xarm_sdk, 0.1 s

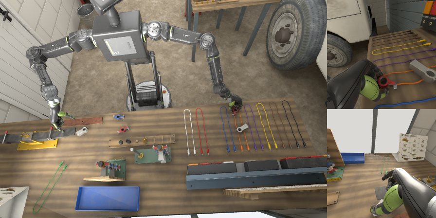R 520 -370 209, 25 36 -90, 83 -56 0, 55, tips 15 -1 124, 15 95 125, 7 43 74, -10 40 66, -21 39 59. L 445 706 21, 45 9 -89, 19 -98 0, 20, tips 15 -22 124, 16 -72 125, 6 -43 74, -10 -40 66, -22 -39 60. Base. Camera 908 307 1167, -41 -7 -91, 5 99 -11
right.set_servo_cartesian([519.8, -369.8, 208.5, 179.8, -26.1, 56.1])
right.set_gripper_position(486)
right.move_thumb(15.1, -0.8, 124.1)
right.move_index(15.1, 94.6, 125.5)
right.move_middle(6.6, 43.4, 74.0)
right.move_ring(-9.7, 39.9, 65.8)
right.move_little(-21.4, 39.2, 59.4)
left.set_servo_cartesian([444.7, 705.7, 20.8, -179.9, -27.2, 10.7])
left.set_gripper_position(179)
left.move_thumb(15.2, -22.2, 124.0)
left.move_index(15.6, -71.5, 124.9)
left.move_middle(6.0, -43.4, 74.1)
left.move_ring(-9.8, -40.0, 65.8)
left.move_little(-21.6, -38.9, 59.5)
base.move(0.0, 0.0, 0.0)

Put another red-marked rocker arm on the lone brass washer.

right.set_servo_cartesian([519.7, -370.1, 208.6, 179.8, -26.1, 56.1])
right.move_thumb(15.1, -0.9, 124.1)
right.move_index(15.1, 94.8, 125.4)
right.move_middle(6.6, 43.5, 74.1)
right.move_ring(-9.8, 39.9, 66.2)
right.move_little(-21.4, 39.1, 59.8)
left.set_servo_cartesian([444.7, 705.6, 20.5, -179.9, -27.2, 10.6])
left.set_gripper_position(146)
left.move_thumb(15.2, -25.2, 124.0)
left.move_index(15.6, -69.0, 125.8)
left.move_middle(6.0, -43.6, 74.8)
left.move_ring(-9.9, -40.1, 66.4)
left.move_little(-21.4, -38.9, 59.9)
base.move(0.0, -0.1, 0.0)
